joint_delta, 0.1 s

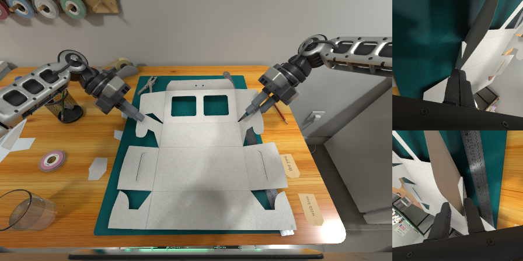R joints 88 44 -111 74 -40 73 7, 455 -176 833, -31 60 -74, 1 -77 -63, 24. L joints 50 45 -54 78 -72 87 16, 446 175 816, -25 -67 -69, -2 -71 70, 0. Torso joints 351. Base. Head 0 54. Camera 113 0 1214, 58 0 -81, 0 -100 0

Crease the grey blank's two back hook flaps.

R564419457525439501646499 L492496514498494508499501 B500500500
